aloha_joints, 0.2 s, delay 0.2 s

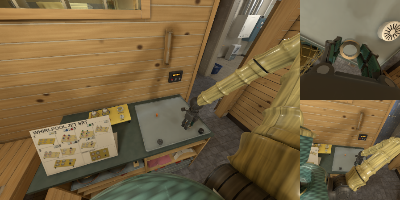R joints 155 49 -18 130 -83 -30 29, 469 -489 91, 1 1 -100, 16 -99 -1, 56. Torso joints 715. Base. Head -22 40. Camera 129 -33 754, 71 -28 -64, -37 -93 0
[2.698, 0.852, -0.310, 2.261, -1.446, -0.531, 0.512, 0.50, 0.715, 0.000, 0.000, 0.000, -0.379, 0.698]

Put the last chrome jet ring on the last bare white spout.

[2.719, 0.839, -0.129, 2.284, -1.350, -0.682, 0.054, 0.45, 0.714, 0.000, 0.000, 0.000, -0.376, 0.698]
